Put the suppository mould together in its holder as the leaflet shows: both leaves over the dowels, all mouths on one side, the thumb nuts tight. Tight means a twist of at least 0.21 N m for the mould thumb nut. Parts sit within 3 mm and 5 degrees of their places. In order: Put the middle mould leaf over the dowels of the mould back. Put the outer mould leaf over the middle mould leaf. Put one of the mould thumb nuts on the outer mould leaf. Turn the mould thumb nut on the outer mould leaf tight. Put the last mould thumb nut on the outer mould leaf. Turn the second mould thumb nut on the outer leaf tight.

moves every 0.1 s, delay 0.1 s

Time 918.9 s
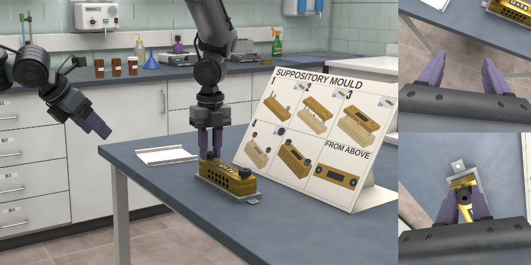C515 R503593557500600500594500534025e490480499 L438570532550575544565500424064e348499553

R500500500500504500500
R500500500500522500500
R500500500500542500500
R500500500500550500500
R500500500500550500500
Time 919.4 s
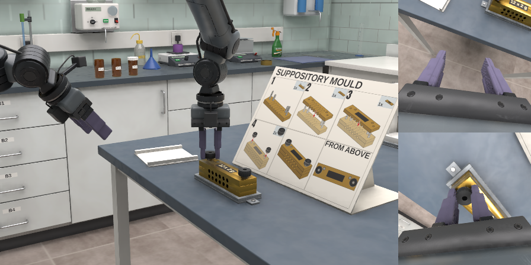C515 R503593557500600500600500491025e490480498 L438570532550575544565500424064e348499553

R500500500500551500500
R500500500500551500500
R499500500500551500500
R499500500500551500500
R499500500500551500500
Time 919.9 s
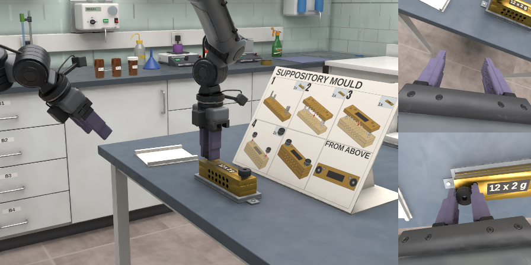C515 R503593556500600500539500408025e494484493 L438570532550575544565500424064e348499553

R499500501500551500500
R499500501500550500500
R499500501500551500500
R499500501500551500500
R499500501500551500500
